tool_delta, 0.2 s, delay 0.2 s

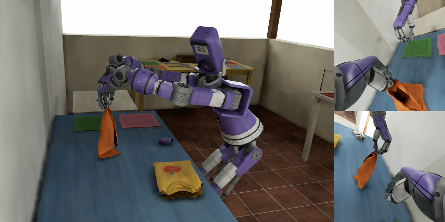R -326 492 1673, -2 100 -5, -46 -5 -89, 3, tips 15 38 124, 21 56 126, 4 56 125, -12 57 122. L -285 490 1465, -4 100 3, 86 5 -50, 0, tips 16 -46 122, 22 -54 124, 4 -57 125, -13 -53 122. Base. Camera 1560, 1 32 95, 100 -5 0

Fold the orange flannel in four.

R469500479497500494499t500499500i500500499m499500500r500500500 L508480480504498493500t501492497i499506498m500504499r500501500 B500500500
